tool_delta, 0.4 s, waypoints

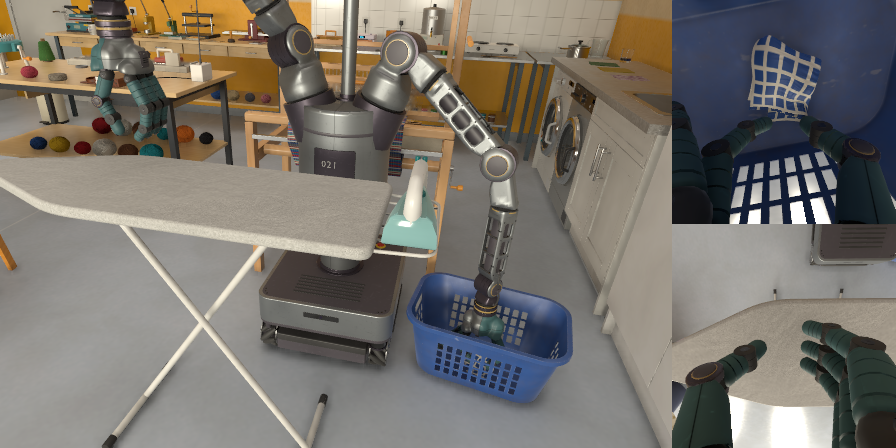R -555 356 1244, 1 100 0, 97 -1 -24, 60, tips 0 -45 232, 37 42 235, 0 43 235, -37 43 235. L 593 1275 1333, 6 100 -4, 82 -8 -56, 47, tips 0 43 232, 37 -161 210, 0 -33 234, -37 -162 209. Camera 1340, 1 46 89, 100 -3 0

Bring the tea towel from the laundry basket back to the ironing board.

R500500500500500500501t500500500i500500500m500500500r500500500 L500500500500500500509t500501500i500496496m500492500r500500500
